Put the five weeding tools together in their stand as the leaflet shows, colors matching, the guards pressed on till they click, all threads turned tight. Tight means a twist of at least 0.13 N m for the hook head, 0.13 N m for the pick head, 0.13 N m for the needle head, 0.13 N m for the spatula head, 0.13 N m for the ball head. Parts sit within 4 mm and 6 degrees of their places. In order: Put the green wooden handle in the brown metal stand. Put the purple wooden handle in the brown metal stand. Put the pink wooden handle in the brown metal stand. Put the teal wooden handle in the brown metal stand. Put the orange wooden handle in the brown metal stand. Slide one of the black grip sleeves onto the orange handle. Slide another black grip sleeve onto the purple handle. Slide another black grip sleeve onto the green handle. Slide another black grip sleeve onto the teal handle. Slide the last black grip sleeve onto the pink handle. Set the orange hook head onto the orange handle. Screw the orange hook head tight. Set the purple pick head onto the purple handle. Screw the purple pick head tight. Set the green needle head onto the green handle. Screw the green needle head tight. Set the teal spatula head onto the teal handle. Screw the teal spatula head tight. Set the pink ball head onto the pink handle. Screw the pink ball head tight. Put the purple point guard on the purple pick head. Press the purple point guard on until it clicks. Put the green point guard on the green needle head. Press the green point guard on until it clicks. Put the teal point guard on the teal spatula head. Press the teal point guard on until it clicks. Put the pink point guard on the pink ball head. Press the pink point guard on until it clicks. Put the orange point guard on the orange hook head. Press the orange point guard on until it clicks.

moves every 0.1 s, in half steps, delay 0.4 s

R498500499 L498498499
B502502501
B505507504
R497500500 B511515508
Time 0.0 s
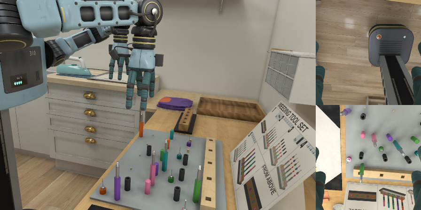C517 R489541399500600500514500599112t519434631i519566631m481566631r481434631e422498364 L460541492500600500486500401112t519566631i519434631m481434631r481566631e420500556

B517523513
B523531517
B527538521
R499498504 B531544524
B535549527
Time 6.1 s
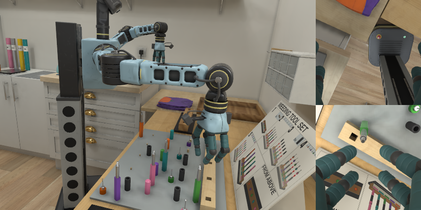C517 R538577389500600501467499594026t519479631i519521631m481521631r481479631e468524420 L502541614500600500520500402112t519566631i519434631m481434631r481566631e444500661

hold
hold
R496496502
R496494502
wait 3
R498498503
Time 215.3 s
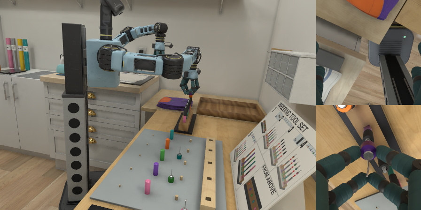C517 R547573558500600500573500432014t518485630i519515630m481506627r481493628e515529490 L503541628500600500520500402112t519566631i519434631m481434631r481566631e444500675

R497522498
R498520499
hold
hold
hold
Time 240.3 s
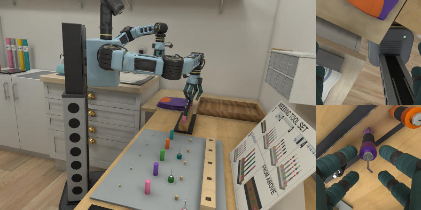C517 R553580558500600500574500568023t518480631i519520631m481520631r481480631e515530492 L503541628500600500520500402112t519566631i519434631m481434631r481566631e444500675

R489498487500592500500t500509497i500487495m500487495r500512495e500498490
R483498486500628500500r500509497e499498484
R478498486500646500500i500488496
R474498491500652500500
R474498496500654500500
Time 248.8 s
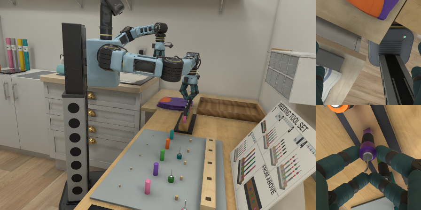C517 R547580558500600500569500427014t518485630i519514630m481507628r481494627e515532489 L503541628500600500520500402112t519566631i519434631m481434631r481566631e444500675

R498498499500508500500t500499500i500501500m500501500r500499500
R500500493500462500500t500497500i500503500m500503500r500497500
R502500484500412500500t500496500i500503500m500504500r500496500
R505500479500370500500r500497500
R511498478500350500500t500499500i500502500m500506501r500493501
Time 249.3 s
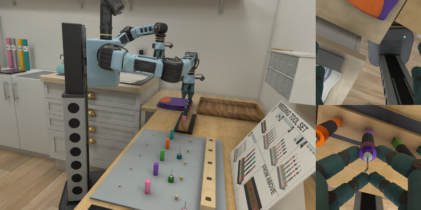C517 R546580561500600500507500400014t518484630i519515631m481507628r481494627e515533491 L503541628500600500520500402112t519566631i519434631m481434631r481566631e444500675

R514498481501344498500i500502500m500507502r500492502e500490490
R519498484501342498500m500507502r500492503e501490496
R521500488500342500500t501499500m500505501r500494502e502486501
R522500494500342500500i500501500m500504501
R523498499500342500500
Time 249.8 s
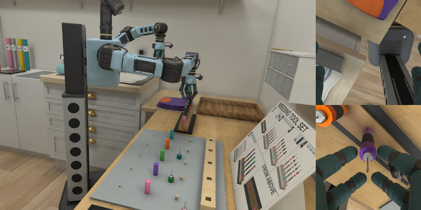C517 R547580559500600500558500418022t518480631i519518631m481512629r481489628e515533490 L503541628500600500520500402112t519566631i519434631m481434631r481566631e444500675

R522498504500342500500r500498501
R519498508500342500500
R516500512500350500500t500504500i500496500m500496500r500504500
R510500510500392500500e501490516
R505500504500442500500t500504500i500496500m500496500r500505500e502492511
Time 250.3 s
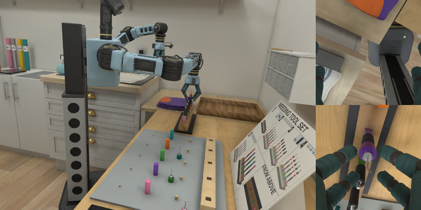C517 R551580557500600500599500511025t519479631i519520631m481520631r481481630e515531489 L503541628500600500520500402112t519566631i519434631m481434631r481566631e444500675

R500498500t500504500i500496500m500496500
R498498496501504498500t500502500i500496499m500496499r500504499
R493498493501546498500t500505498i500491497m500492497r500508497
R488498489500592500500t500507497i500487495m500489495r500511495
R482498487500628500500m500491496
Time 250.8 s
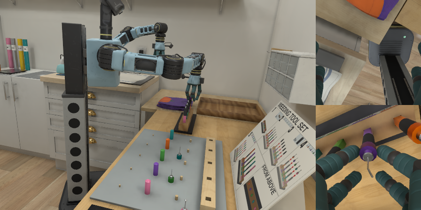C517 R554580559500600500556501583018t519483631i519517631m481517631r481484631e515530493 L503541628500600500520500402112t519566631i519434631m481434631r481566631e444500675

R477498488500646500500t500508498i500487495m500494498r500506498e497506483
R474498491500652500500e497502483
R474498496500654500500
R474498501500654500500
R476498505500654500500t500507497i500489496m500497499r500502499
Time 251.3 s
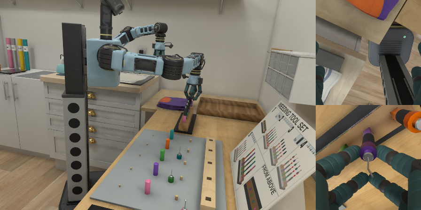C517 R553580558500600500581500559014t519485630i519515631m481507627r481493627e515531491 L503541628500600500520500402112t519566631i519434631m481434631r481566631e444500675

R479498509500654500500t500506498m500499500r500501500
R481498513500654500500t500505498i500491497e500508507
R484500518500654500500m500499500e501504513
R489500519500646500500r500501500
R492500514500608500500t500505498i500492497m500499500r500500499
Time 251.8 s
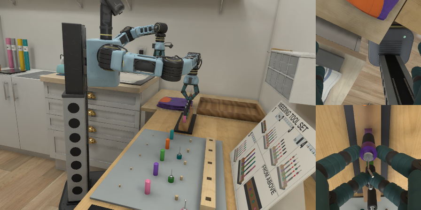C517 R549580557500600500592500461014t519485631i519515631m481507628r481493628e515532489 L503541628500600500520500402112t519566631i519434631m481434631r481566631e444500675

R494498508500564500500t500504499i500494498m500500499r500500499
R498498503501530498500t500501500i500498500m500500499r500501500
R498498499501508498500t500499500i500501500m500501500r500499500
R500498493501464498500t500497500i500503500m500503501r500497501
R502500484500416500500t500495500i500505500m500505501r500495501
